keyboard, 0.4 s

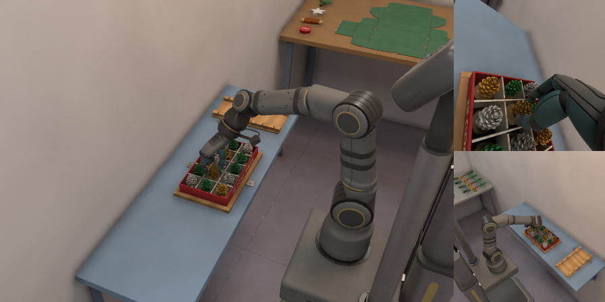R -41 903 975, 0 100 0, -93 0 -36, 14, tips 12 20 105, 12 55 106, 5 38 53. Base. Camera 966, 0 65 76, 100 0 0

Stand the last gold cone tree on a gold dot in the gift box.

> f7 x14 thumb -1 -11 3 index -1 11 3
